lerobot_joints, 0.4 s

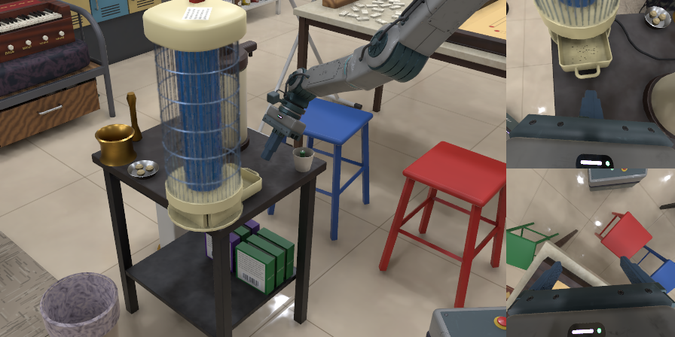R joints 25 0 90 0 -115 0, 600 -239 319, 0 0 -100, 0 100 0, 110. L joints 18 29 38 -5 -70 -68, 412 683 58, -30 48 -82, 85 53 1, 0. Torso joints 874. Camera -884 776 832, 85 -4 -53, -4 -100 0
{"right_j1.pos": 25.3, "right_j2.pos": 0.0, "right_j3.pos": 90.3, "right_j4.pos": -0.1, "right_j5.pos": -115.4, "right_j6.pos": 0.0, "right_grip.pos": 100, "left_j1.pos": 17.6, "left_j2.pos": 28.9, "left_j3.pos": 37.8, "left_j4.pos": -5.5, "left_j5.pos": -70.2, "left_j6.pos": -67.7, "left_grip.pos": 0, "t1.pos": 873.8}

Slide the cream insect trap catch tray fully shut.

{"right_j1.pos": 25.3, "right_j2.pos": 0.0, "right_j3.pos": 90.5, "right_j4.pos": -0.1, "right_j5.pos": -115.4, "right_j6.pos": 0.0, "right_grip.pos": 100, "left_j1.pos": 23.0, "left_j2.pos": 29.8, "left_j3.pos": 20.8, "left_j4.pos": -6.7, "left_j5.pos": -58.3, "left_j6.pos": -68.1, "left_grip.pos": 0, "t1.pos": 873.8}
